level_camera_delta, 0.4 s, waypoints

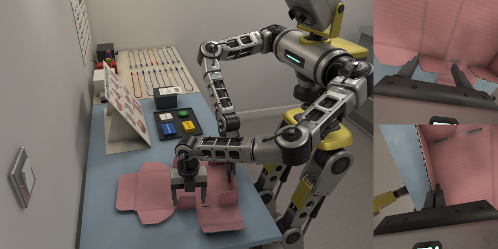R 135 766 864, 3 96 -28, -100 0 -10, 3. L -15 745 740, 0 100 0, 100 0 10, 80. Base. Camera 789, -2 52 85, 100 3 0

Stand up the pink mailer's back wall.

R498520502500500500497 L515490500500500499497 B499500500
